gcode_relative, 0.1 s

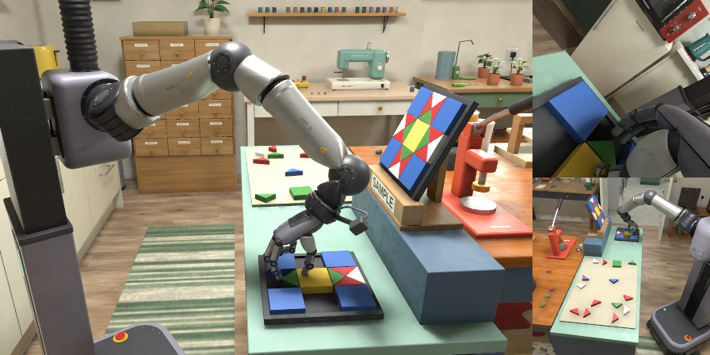R 209 -576 837, 0 0 -100, -85 52 0, 35, tips 13 16 104, 20 63 105, 6 63 105, -8 34 53. Base. Camera -212 -1082 1269, 55 76 -36, 81 -59 0

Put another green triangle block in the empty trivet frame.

G91 G1 X0.0 Y0.0 Z0.0 A0.0 B0.0 C0.0 S35.2
M100 (ring) 0.0 0.1 1.1
